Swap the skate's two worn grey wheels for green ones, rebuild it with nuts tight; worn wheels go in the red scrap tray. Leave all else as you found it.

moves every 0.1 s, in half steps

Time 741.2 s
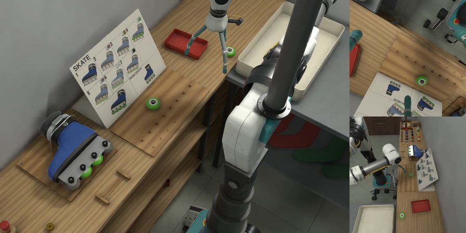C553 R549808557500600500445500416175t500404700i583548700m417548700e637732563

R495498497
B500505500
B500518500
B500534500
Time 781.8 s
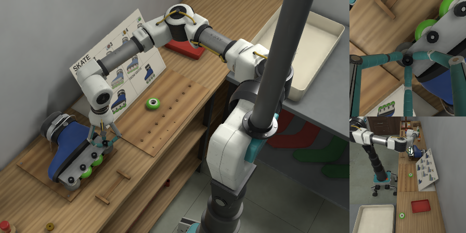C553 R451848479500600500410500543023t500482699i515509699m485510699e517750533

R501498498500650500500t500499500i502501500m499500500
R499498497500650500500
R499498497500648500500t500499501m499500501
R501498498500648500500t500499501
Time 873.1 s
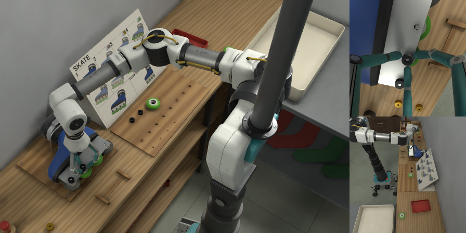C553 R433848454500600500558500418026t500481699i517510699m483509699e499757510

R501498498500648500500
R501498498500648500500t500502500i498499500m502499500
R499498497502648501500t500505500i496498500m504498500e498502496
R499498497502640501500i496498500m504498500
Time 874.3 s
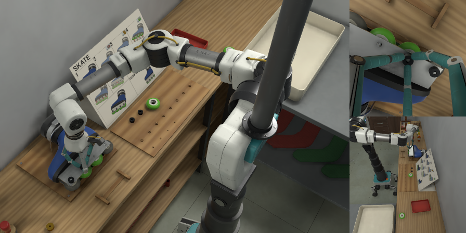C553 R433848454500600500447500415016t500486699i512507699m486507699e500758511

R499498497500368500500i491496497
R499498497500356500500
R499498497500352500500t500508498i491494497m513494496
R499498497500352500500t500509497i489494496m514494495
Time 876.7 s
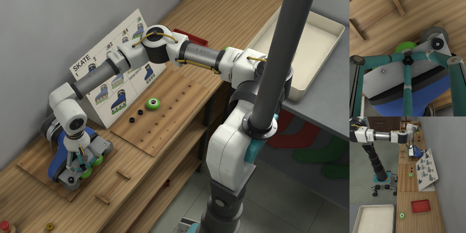C553 R433848454500600500400500495017t500486699i513507699m487508699e499753511

R500498500500450500500t500499500i501501500m499500500
R501498498500546500500t500498500i501501500m498501500
R502498497500616500500t500498500i501501500m498502500
R500498496502642501500t500498500
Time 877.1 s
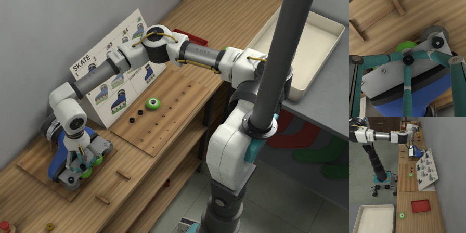C553 R433848454500600500402500519023t500483699i516509700m484509699e499753511

R499498497502648501500i501500499
R499498497500648500500i501500499
R502498497500648500500t500499500i501501500m499500500e500498500
R502498497500648500500
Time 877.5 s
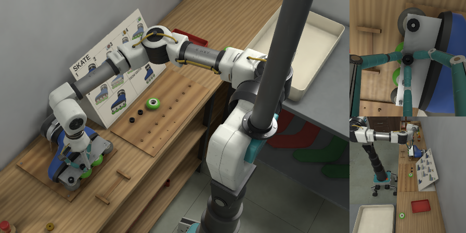C553 R433848454500600500453500588025t500481699i517509699m483509699e499754510

R501498498502648501500t500499500m499501500
R500498496502648501500
R499498497500650500500
R500498496500650500500
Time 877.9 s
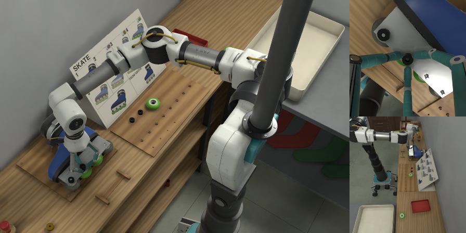C553 R433848454500600500539500592026t500481699i517510699m483510699e499753510

R501498498500650500500t500499500
R501498498502648501500
R501498498502648501500
R501498498502648501500
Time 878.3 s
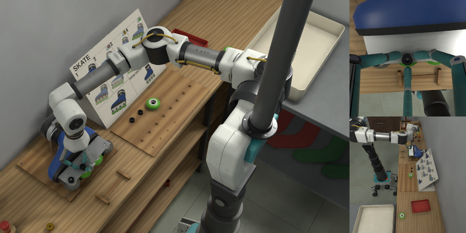C553 R433848454500600500596500527027t500480699i517510699m483510699e499754510

R501498498502648501500
R501498498500648500500
R500498496500648500500
R500498496500648500500
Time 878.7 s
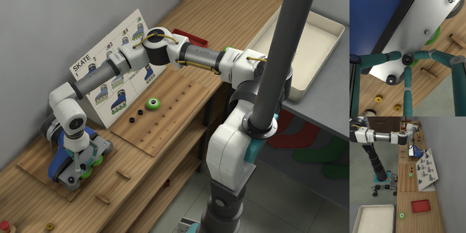C553 R433848454500600500582500442027t500480699i517510699m483510699e499755511

R502500497502648501500
R501500498502648501500
R501498498502650501500
R501498498500650500500t500502500i498499500m502499500
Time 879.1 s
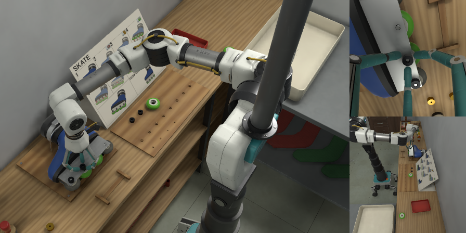C553 R433848454500600501506501400027t500480699i517510699m483510699e499757511

R501498498500648500500t500504500i496498500m504498500
R501498498500640500500i496498500m504498500
R499498497500598500500t500504500i496497500m504497500
R499498497500552500500t500504500i496497500m499500500
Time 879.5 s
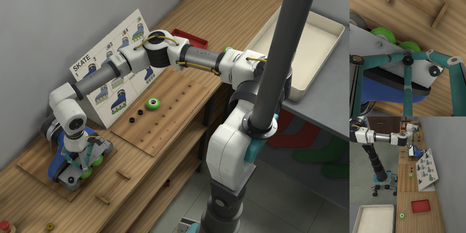C553 R433848454500600500437500422019t500485699i514507700m486508700e500758511

Ri500501500
Rt500502499i495498498m505497498
Rt500506498i489495496m511493497
R499498497500492500500t500503499i491496497m507496498
R502498497500452500500t500504499i490496497m507496498
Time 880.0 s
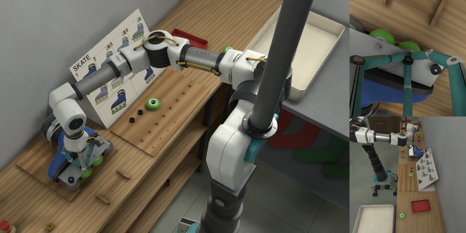C553 R433848454500600500435500424017t500485699i513506700m487507699e500758511

R501498498500406500500t500506498i489496496m509496497
R501498498500372500500i489495496m510496497
R501498498500360500500
R500498496500358500500t500507498i489492496m512496496
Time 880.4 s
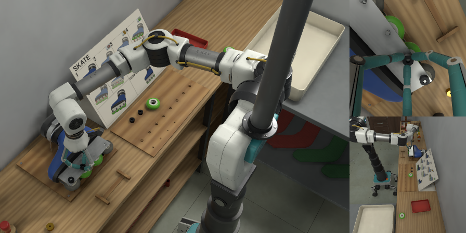C553 R433848454500600500494500400017t500486699i512508699m486507699e500757511

R500498496500358500500t500508497i488491495m514495495
R500498496500356500500t500509497i487491495m516494495
R502498497500356500500
R502498497500356500500i486493495
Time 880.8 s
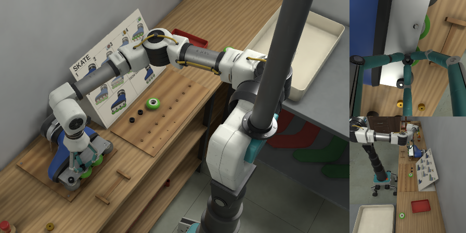C553 R433848454500600500572500430016t500486699i513506699m487507699e499756511

R502498497500358500500
R502498497500356500500
R502498497500356500500
R502498497500356500500
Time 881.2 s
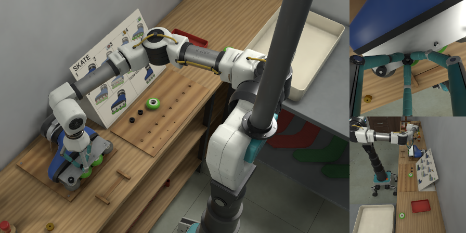C553 R433848454500600500600500509016t500486699i513506699m487507699e499755511

R502498497500358500500
R502498497500358500500
R504498498500356500500
R503498499500356500500
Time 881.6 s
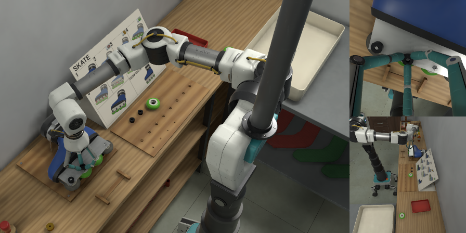C553 R433848454500600500559500581016t500486699i513505699m488507699e499755510

R503498499500356500500
R501498498500358500500i484496495m513493495
R501498498500358500500
R501498498500356500500
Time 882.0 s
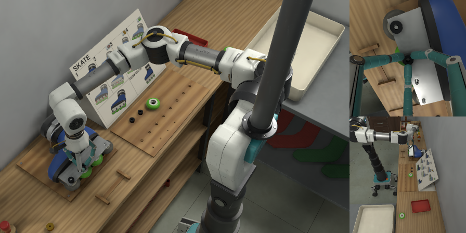C553 R433848454500600500477500597016t500486699i513505700m488508699e499754511

R501498498500356500500
R501498498500356500500
R501498498500358500500
R501498498500358500500
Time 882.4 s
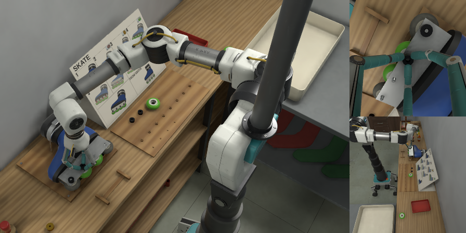C553 R433848454500600500411500546016t500486699i513506700m488508699e499753511

R501496498500364500500
R501492498500404500500
R501486498502450501500
R501482498
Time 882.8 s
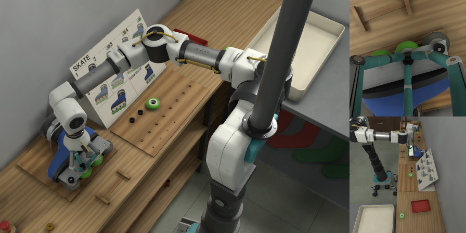C553 R433847454500600500401500485016t500486699i513506700m487508699e499753511

R499482497t500505498i488497496m509494496
R499486497
Rm510494496
Rt500505499i490496496m511495496
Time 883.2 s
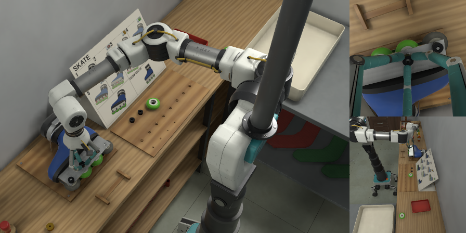C553 R433844454500600500401500483016t500486698i512507700m486507699e499751511

hold
hold
R504486500501510498500
R510478506501526498500
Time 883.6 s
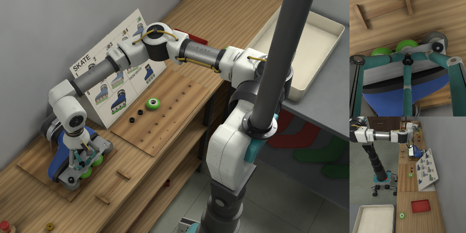C553 R433844454500600500401500485016t500486699i512507699m486507699e499751511

R527476528500552500500
R550488553500576500500e542484562
R569494576500596500500
R578498587500608500500i490495496m512496496
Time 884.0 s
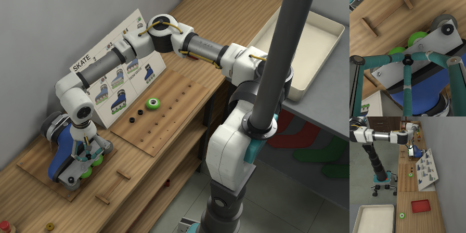C553 R440842462500600501403500524016t500486699i512507699m486507699e505748520

R584496590500614500500
R585498591500616500500t500507498i488494496m514494495
R583498592500616500500t500508497i486493495m515493494
R583498592500616500500m516493494
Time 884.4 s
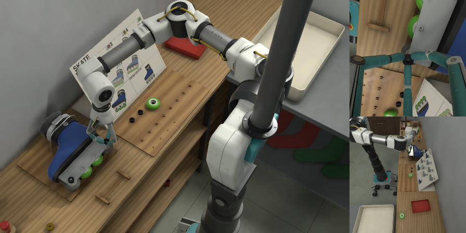C553 R454841479499600500440499580016t500486698i513506699m487508699e519747536

R583498592500618500500
R582500589501618498500i485494495e598494562
R574514579499618497500m515492495e589504549
R561530565499616497500e576514536
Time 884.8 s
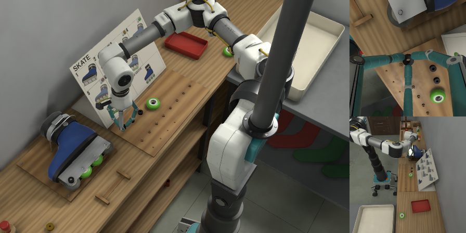C553 R468842495500600500507500600016t500487698i513506699m487508699e536746547

R543558545500616500500e552528522
R527580528501614498500e530544509
R512594512503606499500e513556498
R505596503503594499500i484495494m515491494e501558491
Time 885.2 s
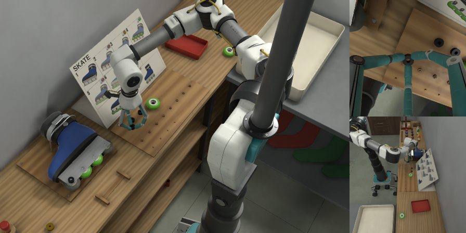C553 R474854502501600500569500573016t500487698i513506699m487508699e543753549

R501580498502566501500e501548491
R502560497502538501500t500505499i488496496m511493496e500534493
R499532497t500502500i496498499m504498499e502518497
Rt500499500i501500500m500501500e503508499
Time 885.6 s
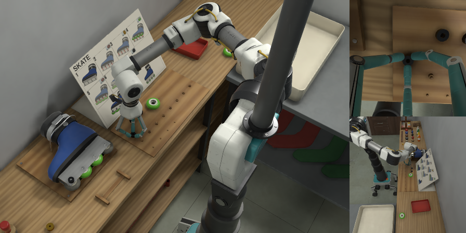C553 R474866502501600501587499549017t500486699i513507699m486508700e542759548

R499502497i502500500m500502500
R502498497499500502500t500499500i502501500m499501500
Rt500498500i502501500m498501500
Rt500494500i505504500m495503500
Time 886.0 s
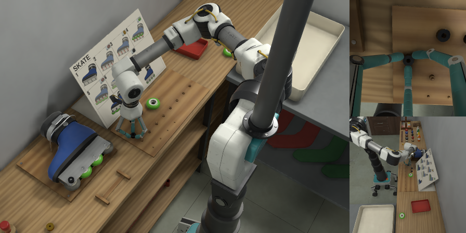C553 R474867502500600500587500549021t500484699i516507700m485510700e542760548

Rt500494501
R499498497t500495501m496501500
hold
hold
Rt500499500i500501500
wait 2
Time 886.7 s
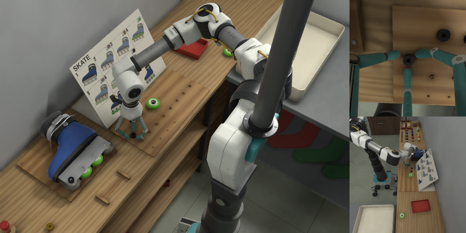C553 R474867502500600500587500549034t500477700i520512700m480511700e542760548

R501482498501502498500
R501464498501506498500
R499444497500520500500
R500428496500540500500
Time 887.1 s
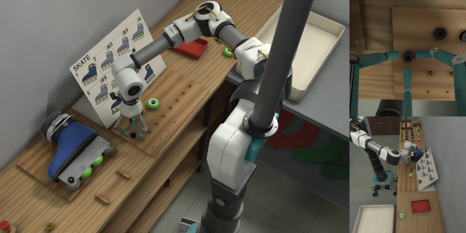C553 R474862502500600500589500545034t500477700i520512700m480511700e543758548

R496406491500568500500
R488390481500592500500e496452507
R465404453500608500500e464464490
R442430425500614500500
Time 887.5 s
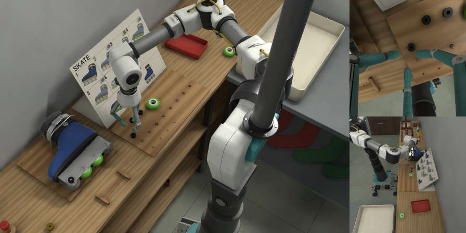C553 R472846499499600500600501498034t500477700i520512700m480511700e542751549

R420464400501614498500
R408484389501612498500
R403496381500612500500
R404498379500610500500
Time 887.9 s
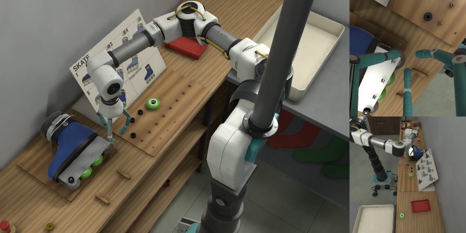C553 R457841481501600500576500436034t500477700i520512700m480511700e523752538

R405498382501610503500
R405498382501610503500
R405500382501610503500
R405500382501610503500
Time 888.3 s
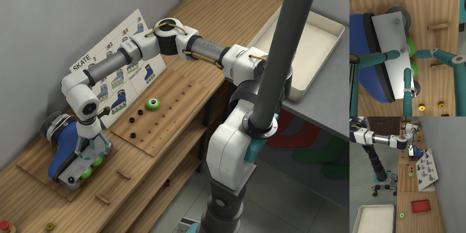C553 R441841461501600500521500402034t500477700i520512700m480511700e506756520

R411498388501604503500
R421500399501594503500
R444508427501576503500
R466518456499556502500
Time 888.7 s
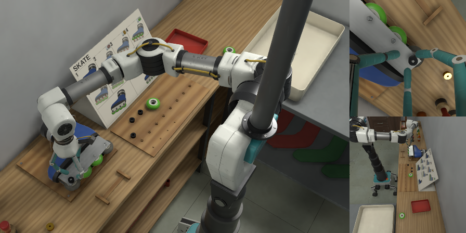C553 R427842443501600501464501407034t500477700i520512700m480511700e494758500

R485516482499532502500
hold
hold
hold
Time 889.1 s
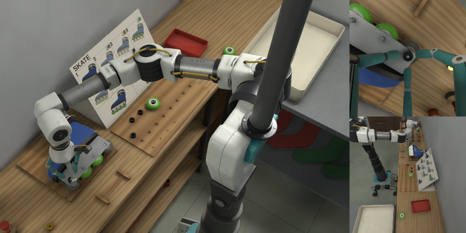C553 R425844441500600500451500413034t500477700i520512700m480511700e493760497

hold
hold
R501508498502512501500
R502518497502526501500
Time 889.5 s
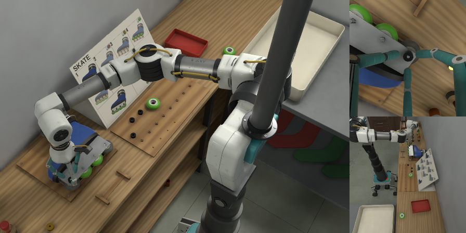C553 R425845441500600500448500415034t500477700i520512700m480511700e493760497

R502526497500536500500
R502526497500534500500
R501518498500524500500
hold
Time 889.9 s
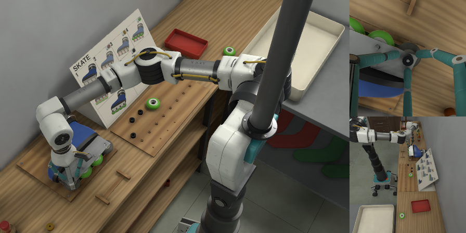C553 R425849441500600500433500425034t500477700i520512700m480511700e494762496

hold
Rt500503500i497498500m503498500
Rt500505500i496497500m505497500
Rt500505500i496497500m505497500
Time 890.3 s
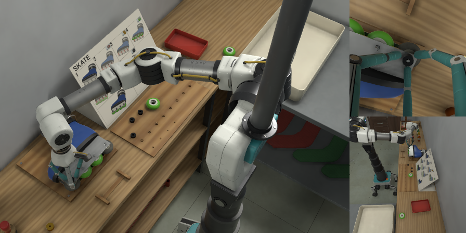C553 R425849441500600500433500426026t500481700i517510700m483509700e494763496

Rt500505500i496497500m505497500
Rt500505500i495498500m505497500
Rt500505500i495498500m505497500
Rt500501500i499500500m501500499
Rt500506498i492495497m509495496
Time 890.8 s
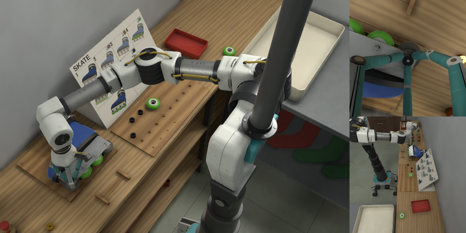C553 R425849441500600500433500426019t500485700i514508700m486508700e494763496

Rt500512495i484491493m517490492
Rt500517493i478488490m523487490
hold
Rt500515495
Rt500514495
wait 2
R499498497500484500500
R499498497500468500500
